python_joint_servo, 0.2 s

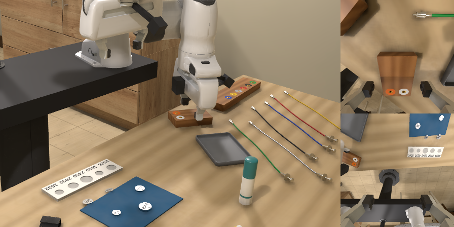R joints 13 11 5 109 -1 60 18, 636 -177 242, 0 0 -100, 0 -100 0, 80. L joints 38 37 -12 103 11 41 80, 647 69 39, 0 0 -100, 87 -50 0, 80. Camera 1353 -901 560, -57 71 -41, 76 65 7
right.servo_j([0.223, 0.194, 0.091, 1.895, -0.020, 1.054, 0.322])
right.gripper.move(0.080)
left.servo_j([0.655, 0.637, -0.210, 1.797, 0.188, 0.723, 1.392])
left.gripper.move(0.080)

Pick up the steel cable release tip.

right.servo_j([0.223, 0.195, 0.090, 1.894, -0.020, 1.054, 0.321])
left.servo_j([0.658, 0.611, -0.217, 1.795, 0.180, 0.754, 1.397])
